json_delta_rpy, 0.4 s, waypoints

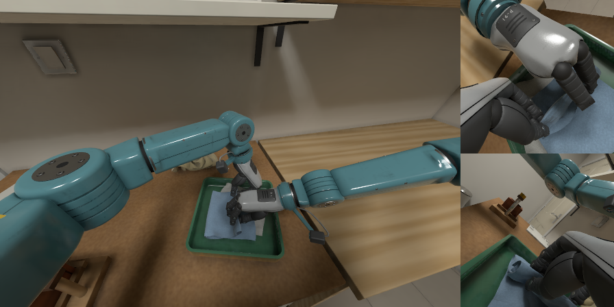R 439 -76 48, 13 45 -88, 24 85 47, 0, tips 14 37 124, 22 51 125, 4 53 126. L 518 -99 48, 11 42 -90, 25 87 43, 0, tips 14 -38 124, 19 -53 126, 4 -54 125. Base. Head -12 38. Camera 233 -18 439, 77 -16 -62, -21 -98 0

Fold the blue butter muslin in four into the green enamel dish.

{"right": {"position": {"x": -0.2, "y": 0.1, "z": 0.0}, "rotation": {"roll": -0.1, "pitch": 0.1, "yaw": 0.0}, "grip": 0.47, "thumb": {"thumb_x": 1.5, "thumb_y": -20.3, "thumb_z": 0.1}, "index": {"index_x": -0.8, "index_y": 25.2, "index_z": -0.2}, "middle": {"middle_x": 0.0, "middle_y": 24.0, "middle_z": -1.0}}, "left": {"position": {"x": 0.2, "y": 0.1, "z": 0.1}, "grip": 0.47, "thumb": {"thumb_x": 1.3, "thumb_y": 21.2, "thumb_z": 0.1}, "index": {"index_x": 1.8, "index_y": -23.0, "index_z": -0.4}, "middle": {"middle_x": 0.0, "middle_y": -23.0, "middle_z": 0.0}}, "base": {"forward": 0.0, "left": -0.2, "turn_left": 0.0}, "head": {"pan": -0.2, "tilt": 0.0}}
